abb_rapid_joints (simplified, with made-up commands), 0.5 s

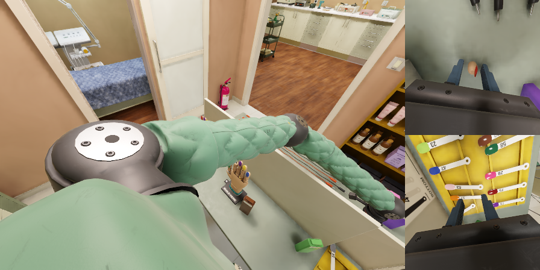R joints 56 65 -91 127 -122 74 -21, 517 -296 953, 0 0 -100, -100 3 0, 38. L joints 72 0 -112 60 84 -62 133, 809 -185 835, -1 0 -100, 93 -38 0, 38. Torso joints 917. Base. Head 53 46. Camera 114 57 1676, 41 56 -72, 80 -60 -1
T_ROB_R: MoveAbsJ [56.4,64.8,-90.9,127.2,-121.7,74.3,-21.4], v10, fine, tool0;
T_ROB_R: g_MoveTo 38.2;
T_ROB_L: MoveAbsJ [71.9,-0.5,-111.9,59.5,84.1,-62.2,132.9], v10, fine, tool0;
T_ROB_L: g_MoveTo 38.2;
Set_torso [916.5];
Set_base [0.0,0.0,0.0];
Set_head [53.0,46.1];

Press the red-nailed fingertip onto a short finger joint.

T_ROB_L: MoveAbsJ [72.0,-0.5,-112.1,59.7,83.7,-62.4,133.4], v10, fine, tool0;
T_ROB_L: g_MoveTo 0.2;
Set_base [-0.1,0.0,0.0];
Set_head [52.9,46.0];
